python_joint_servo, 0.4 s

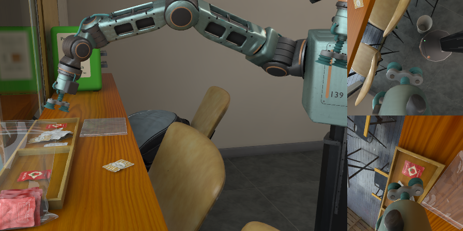R joints 124 34 -54 55 -42 -34 -95, 536 -761 66, 30 -22 -93, -93 16 -34, 40. L joints 144 9 69 100 49 -46 73, 445 -36 229, 6 -24 -97, -85 50 -18, 40. Torso joints 708. Camera 1205 81 309, -81 -52 -25, -54 84 0
right.servo_j([2.169, 0.599, -0.940, 0.964, -0.730, -0.585, -1.660])
right.gripper.move(0.040)
left.servo_j([2.519, 0.163, 1.206, 1.738, 0.861, -0.800, 1.281])
left.gripper.move(0.040)
torso.move(0.708)

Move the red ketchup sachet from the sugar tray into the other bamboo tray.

right.servo_j([1.996, 0.785, -0.713, 0.609, -0.758, -0.801, -1.704])
left.servo_j([2.519, 0.164, 1.206, 1.739, 0.861, -0.800, 1.281])
